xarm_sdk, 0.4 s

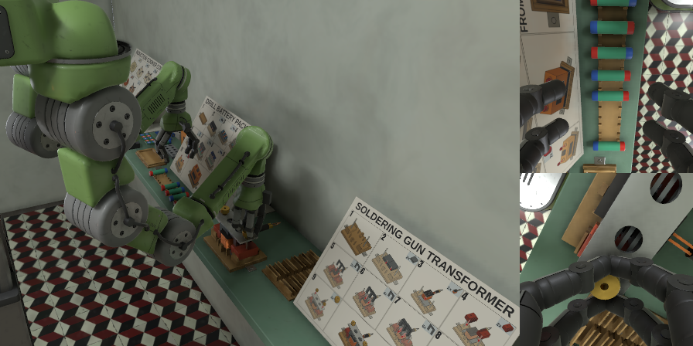R 470 -32 102, -1 1 -100, 83 56 0, 0, tips 20 -1 140, 18 6 142, -18 4 145, -18 -5 145. L 442 371 153, 0 0 -100, -100 1 0, 66, tips 18 41 146, 18 -41 146, -18 -41 146, -18 41 147. Base. Camera -46 -850 787, 49 74 -47, 85 -52 6
right.set_servo_cartesian([469.6, -32.4, 101.5, -179.9, -1.0, 124.0])
right.set_gripper_position(0)
right.move_thumb(19.8, -1.4, 139.9)
right.move_index(18.4, 6.1, 142.1)
right.move_middle(-18.4, 3.6, 145.2)
right.move_ring(-18.4, -5.4, 145.2)
left.set_servo_cartesian([441.8, 371.4, 153.3, -179.9, 0.0, -90.6])
left.set_gripper_position(443)
left.move_thumb(18.4, 41.0, 146.4)
left.move_index(18.4, -40.7, 146.3)
left.move_middle(-18.4, -40.9, 146.3)
left.move_ring(-18.4, 40.9, 146.7)
base.move(0.0, 0.0, 0.0)

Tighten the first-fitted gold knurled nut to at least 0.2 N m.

right.set_servo_cartesian([475.1, -43.3, 103.2, -180.3, -0.3, 124.9])
right.move_thumb(18.9, -10.1, 142.1)
right.move_index(18.4, 4.3, 140.1)
right.move_middle(-18.4, -0.5, 139.4)
right.move_ring(-18.4, -0.4, 139.2)
left.set_servo_cartesian([442.1, 369.4, 153.9, -179.8, 0.1, -90.6])
left.set_gripper_position(448)
left.move_thumb(18.4, 41.0, 146.3)
left.move_index(18.4, -41.4, 146.3)
left.move_middle(-18.4, -41.3, 146.3)
left.move_ring(-18.4, 41.3, 146.8)
base.move(-0.1, 0.1, 0.0)
